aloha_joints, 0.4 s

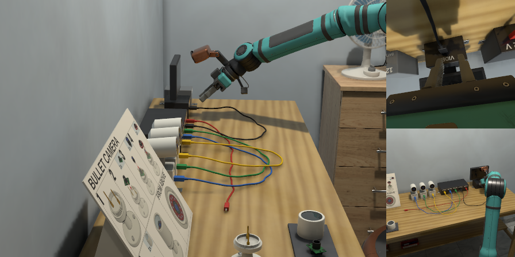R joints 8 15 99 46 32 -64, 927 -37 83, 67 29 -68, -39 92 0, 30. Base. Camera 117 1820 617, 40 -86 -31, -91 -42 1
[0.140, 0.267, 1.723, 0.801, 0.555, -1.112, 0.27, 0.000, 0.000, 0.000]

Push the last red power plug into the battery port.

[0.087, 0.143, 1.774, 0.771, 0.689, -1.143, 0.21, 0.000, 0.000, 0.001]
